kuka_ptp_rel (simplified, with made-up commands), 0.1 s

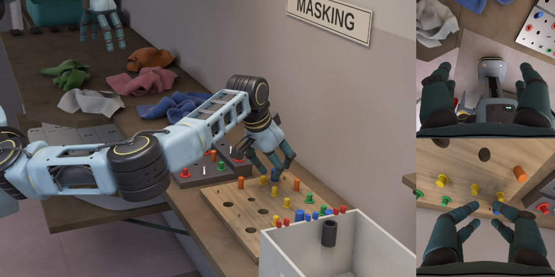R joints 124 70 -113 84 -85 74 102, 571 -441 74, 43 2 -90, -2 100 1, 21, tips 18 -18 131, 19 19 131, -19 19 131, -19 -18 131. L joints 148 5 -134 51 -27 107 -59, 486 103 271, 0 0 -100, 0 -100 0, 112, tips 19 66 131, 19 -66 131, -19 -66 131, -19 66 131. Torso joints 473. Base. Camera -342 -1242 667, 61 68 -40, 75 -67 0

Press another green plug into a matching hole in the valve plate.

R: PTP_REL {A1 -0.26, A2 -1.36, A3 -1.23, A4 -4.90, A5 1.56, A6 -0.87, A7 -2.85}
R: GRIP(21.1)
L: PTP_REL {A1 0.04, A2 0.05, A3 0.00, A4 0.13, A5 0.00, A6 -0.06, A7 0.03}
